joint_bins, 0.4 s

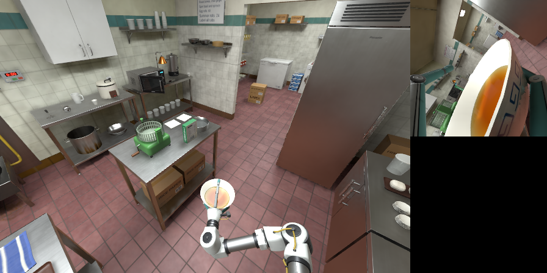R joints 85 31 -116 117 -14 -101 -66, 691 -83 162, 98 -19 -5, -4 1 -100, 139, tips 0 -76 199, 66 38 199, -66 38 199. Torso joints 323. Base. Head 0 36. Camera 115 -5 984, 81 0 -59, 0 -100 0

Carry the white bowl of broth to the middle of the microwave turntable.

128 128 128 128 128 128 128 181 128 128 128 128 128 128 128 128 128 128 152 120 126 128 128
